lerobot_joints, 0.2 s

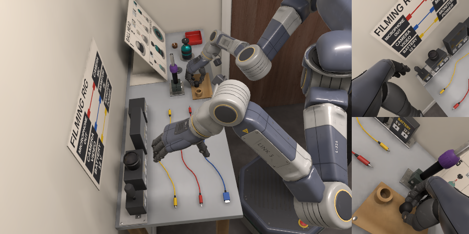R joints -49 64 115 97 -20 -66 -90, 487 -198 33, 0 0 -100, 96 29 0, 18, tips 15 30 124, 21 64 126, 4 61 125, -13 57 122, -27 59 109. L joints 83 74 -50 108 74 -97 13, 418 397 351, 0 0 -100, -100 0 0, 96, tips 15 12 123, 21 -106 124, 4 -106 125, -13 -107 122, -28 -104 102. Torso joints 630. Base. Camera 292 782 954, 21 -62 -76, -98 -18 -12
{"right_j1.pos": -48.9, "right_j2.pos": 64.1, "right_j3.pos": 114.6, "right_j4.pos": 96.7, "right_j5.pos": -20.2, "right_j6.pos": -66.5, "right_j7.pos": -90.0, "right_grip.pos": 18, "right_thumb_x.pos": 14.8, "right_thumb_y.pos": 29.7, "right_thumb_z.pos": 123.8, "right_index_x.pos": 21.0, "right_index_y.pos": 63.6, "right_index_z.pos": 126.1, "right_middle_x.pos": 4.0, "right_middle_y.pos": 60.9, "right_middle_z.pos": 125.3, "right_ring_x.pos": -12.6, "right_ring_y.pos": 56.6, "right_ring_z.pos": 121.6, "right_little_x.pos": -27.2, "right_little_y.pos": 58.7, "right_little_z.pos": 109.5, "left_j1.pos": 83.3, "left_j2.pos": 73.9, "left_j3.pos": -50.0, "left_j4.pos": 108.4, "left_j5.pos": 74.5, "left_j6.pos": -96.5, "left_j7.pos": 12.8, "left_grip.pos": 100, "left_thumb_x.pos": 15.1, "left_thumb_y.pos": 12.0, "left_thumb_z.pos": 123.1, "left_index_x.pos": 21.1, "left_index_y.pos": -105.7, "left_index_z.pos": 124.2, "left_middle_x.pos": 4.0, "left_middle_y.pos": -106.2, "left_middle_z.pos": 125.3, "left_ring_x.pos": -12.5, "left_ring_y.pos": -106.9, "left_ring_z.pos": 121.5, "left_little_x.pos": -28.1, "left_little_y.pos": -104.4, "left_little_z.pos": 102.2, "t1.pos": 630.5, "forward.pos": 0.0, "left.pos": 0.0, "turn_left.pos": 0.0}

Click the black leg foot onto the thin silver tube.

{"right_j1.pos": -49.3, "right_j2.pos": 64.8, "right_j3.pos": 114.0, "right_j4.pos": 97.8, "right_j5.pos": -21.0, "right_j6.pos": -67.2, "right_j7.pos": -89.5, "right_grip.pos": 2, "right_thumb_x.pos": 17.8, "right_thumb_y.pos": 55.2, "right_thumb_z.pos": 114.3, "right_index_x.pos": 19.9, "right_index_y.pos": 45.6, "right_index_z.pos": 119.5, "right_middle_x.pos": 4.6, "right_middle_y.pos": 53.7, "right_middle_z.pos": 122.3, "right_ring_x.pos": -12.6, "right_ring_y.pos": 57.2, "right_ring_z.pos": 121.6, "right_little_x.pos": -27.3, "right_little_y.pos": 58.6, "right_little_z.pos": 109.5, "left_j1.pos": 83.3, "left_j2.pos": 73.9, "left_j3.pos": -49.9, "left_j4.pos": 108.4, "left_j5.pos": 74.5, "left_j6.pos": -96.5, "left_j7.pos": 12.7, "left_grip.pos": 100, "left_thumb_x.pos": 15.1, "left_thumb_y.pos": 12.0, "left_thumb_z.pos": 123.1, "left_index_x.pos": 21.1, "left_index_y.pos": -105.7, "left_index_z.pos": 124.2, "left_middle_x.pos": 4.0, "left_middle_y.pos": -106.2, "left_middle_z.pos": 125.3, "left_ring_x.pos": -12.5, "left_ring_y.pos": -106.9, "left_ring_z.pos": 121.5, "left_little_x.pos": -28.1, "left_little_y.pos": -104.4, "left_little_z.pos": 102.2, "t1.pos": 630.5, "forward.pos": -0.1, "left.pos": 0.0, "turn_left.pos": 0.0}
